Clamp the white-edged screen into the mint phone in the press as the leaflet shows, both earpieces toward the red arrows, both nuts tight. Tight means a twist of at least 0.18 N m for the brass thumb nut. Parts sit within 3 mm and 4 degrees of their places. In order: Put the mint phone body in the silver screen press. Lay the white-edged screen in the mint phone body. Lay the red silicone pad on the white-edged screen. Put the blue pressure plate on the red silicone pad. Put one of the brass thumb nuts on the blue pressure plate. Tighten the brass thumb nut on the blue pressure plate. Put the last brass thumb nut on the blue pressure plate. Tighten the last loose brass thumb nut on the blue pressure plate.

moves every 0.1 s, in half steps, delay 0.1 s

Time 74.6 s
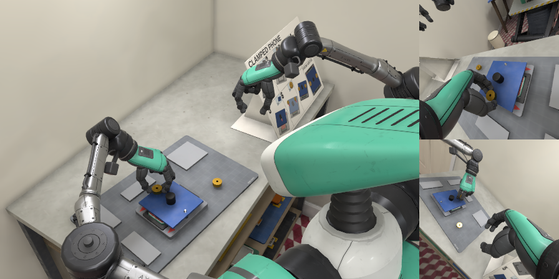C540 R524638444499600501404499529034t515522624i524571625m506572625r490541566l479539560e622628448 L459688419500600500401500485024t516472624i523433625m506434625r490457556l478458551e447642338

Lt500503500i500497500m500497500
Li500498500
L501500498500466500500t499502500m500498500r500501502l500501501
L501500498500420500500t499502500r500502506l501503503e469492423
L501498496500394500500r500502504l501502506
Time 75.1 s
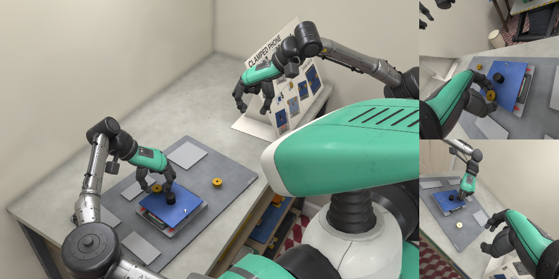C540 R524638444499600501404499529034t515522624i524571625m506572625r490541566l479539560e622628448 L459688419499600499403499476030t516475624i523430625m506430626r490457556l478458551e446642336

L501496496500388500500r500502506l500501504
L502498497503394499500r500501505l500500502e486470422
L503498499503402499500l500500502
L503498499503408499500r500500502
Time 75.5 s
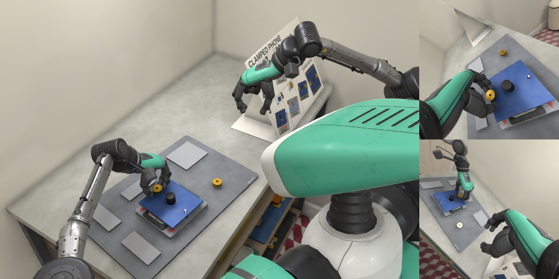C540 R524638444499600501404499529034t515522624i524571625m506572625r490541566l479539560e622629448 L459688418499600499448498415031t515476624i523430625m506430625r490460563l478460556e442637317

L503498499502412501500r500500501
L503500499502414501500r500500501l500500502
L503500499500408500500e505488522
L503500499499400502500
